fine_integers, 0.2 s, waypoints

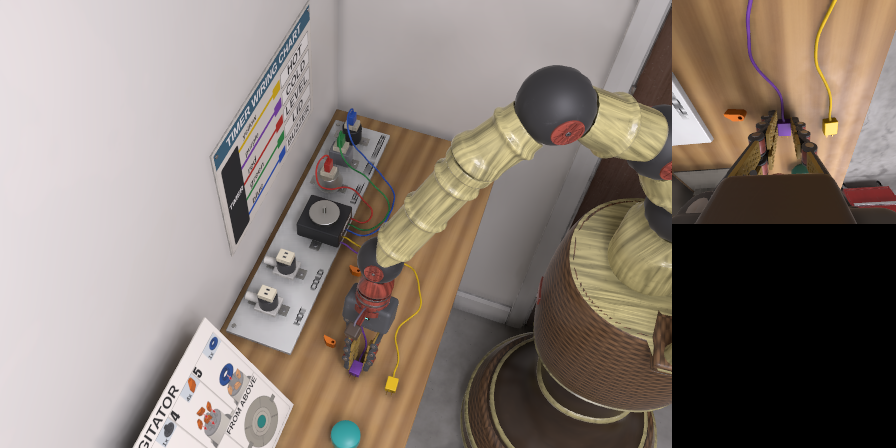R 539 298 25, 4 25 -97, -99 16 0, 21. Camera 417 907 1385, 15 -55 -82, -96 -27 0
53893,29806,2498,-19019,22296,2450,2086

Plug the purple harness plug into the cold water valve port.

53866,29539,3009,-18954,22334,2512,0
